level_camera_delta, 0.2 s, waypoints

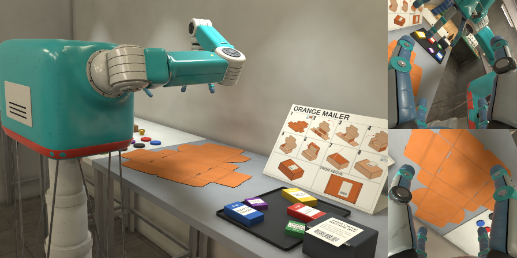R 19 128 1292, 0 100 0, -71 0 71, 126, tips 0 -73 123, 72 0 123, 0 72 123, -72 0 123. L -155 99 1378, 65 17 -74, 17 -98 -7, 126, tips 0 73 123, 73 0 123, 0 -73 123, -73 0 123. Base. Camera 448, 1 21 98, 100 -4 0

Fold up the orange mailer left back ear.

R500500500m500500500 L536501518477476497500 B500500500
